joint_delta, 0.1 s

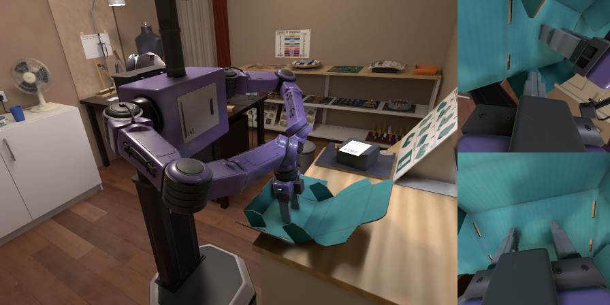R joints 78 23 84 103 -82 -98 114, 447 -8 17, 14 0 -99, -3 -100 0, 59. L joints 77 64 78 124 -64 -44 53, 380 75 48, -2 -70 -71, -3 -71 70, 0. Torso joints 720. Base. Camera 677 -674 573, -50 75 -44, 85 53 -7

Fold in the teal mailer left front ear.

R494500497497494505496500 L498487486510461525525501 B500500500
